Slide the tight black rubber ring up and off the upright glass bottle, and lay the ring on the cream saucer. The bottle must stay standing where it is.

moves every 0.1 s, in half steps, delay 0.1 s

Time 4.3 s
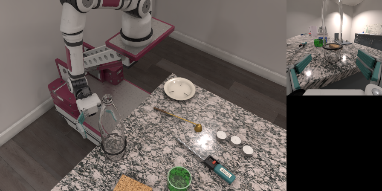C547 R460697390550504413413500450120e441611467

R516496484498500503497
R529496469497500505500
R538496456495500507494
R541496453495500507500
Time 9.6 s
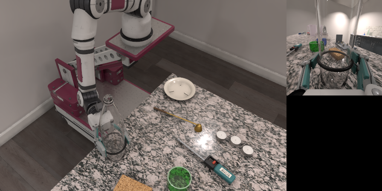C547 R474695371550503414414497449080e450613460

R502496501502500497510
R502496501501500498506
hold
hold
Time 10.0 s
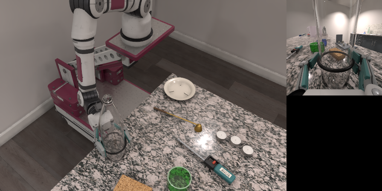C547 R474695371550503414414500450086e450613460

R499496502499500502500
R499496502494500513500
R499496502487500522500
R499496502490500518500
R499496502494500508500
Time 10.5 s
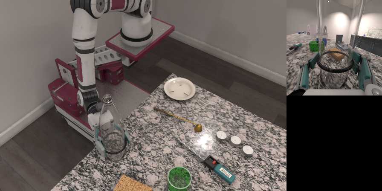C547 R474695371550503414414490450086e451613460

R500496503498500503500
hold
hold
R502496501500500500484
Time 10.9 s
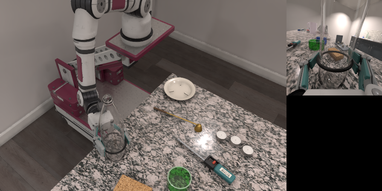C547 R474695371550504413415486450086e451613460

hold
R500496503
hold
hold
